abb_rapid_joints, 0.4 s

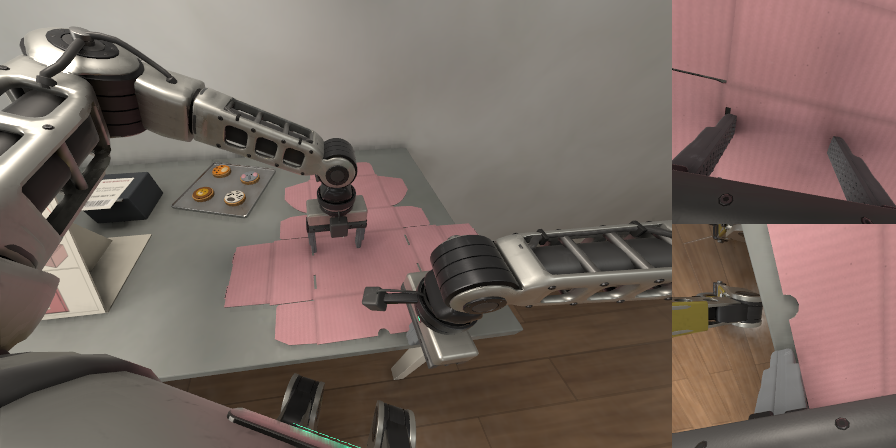R joints 84 31 -103 134 75 -82 -7, 259 -79 16, 1 0 -100, 93 38 0, 0. L joints 100 28 -117 103 94 -66 95, 415 98 15, 0 0 -100, 38 -92 0, 90. Torso joints 327. Base. Head 15 48. Camera 115 20 419, 65 17 -74, 25 -97 0
T_ROB_R: MoveAbsJ [84.4,30.8,-103.4,134.1,74.9,-81.9,-7.3], vmax, fine, tool0;
T_ROB_R: g_MoveTo 0.0;
T_ROB_L: MoveAbsJ [100.0,27.6,-117.5,103.5,93.9,-65.9,95.2], vmax, fine, tool0;
T_ROB_L: g_MoveTo 90.0;
Set_torso [327.1];
Set_base [0.0,0.0,0.0];
Set_head [14.8,47.5];

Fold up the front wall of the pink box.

T_ROB_R: MoveAbsJ [83.7,30.5,-103.8,132.4,74.3,-81.4,-8.5], vmax, fine, tool0;
T_ROB_R: g_MoveTo 0.3;
T_ROB_L: MoveAbsJ [99.1,27.5,-118.0,102.8,93.4,-65.0,94.9], vmax, fine, tool0;
Set_base [-0.3,-0.1,0.0];
